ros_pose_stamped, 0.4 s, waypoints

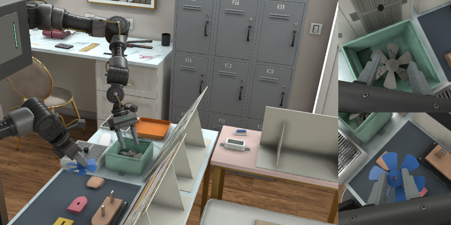R 509 -156 151, 30 43 -85, 82 -57 0, 27. L 590 104 90, 42 -32 -85, -60 -80 0, 52. Camera 1083 -1203 917, -22 87 -44, 96 27 5
right_pose: {position: {x: 0.5092, y: -0.1559, z: 0.1506}, orientation: {x: -0.853, y: -0.444, z: -0.243, w: 0.125}}
right_gripper: {position: 0.0272}
left_pose: {position: {x: 0.5904, y: 0.1044, z: 0.0900}, orientation: {x: 0.912, y: -0.303, z: 0.261, w: 0.086}}
left_gripper: {position: 0.0518}

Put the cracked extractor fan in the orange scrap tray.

right_pose: {position: {x: 0.5089, y: -0.1561, z: 0.1504}, orientation: {x: -0.853, y: -0.444, z: -0.243, w: 0.125}}
right_gripper: {position: 0.0000}
left_pose: {position: {x: 0.5909, y: 0.1043, z: 0.0500}, orientation: {x: 0.912, y: -0.303, z: 0.261, w: 0.086}}
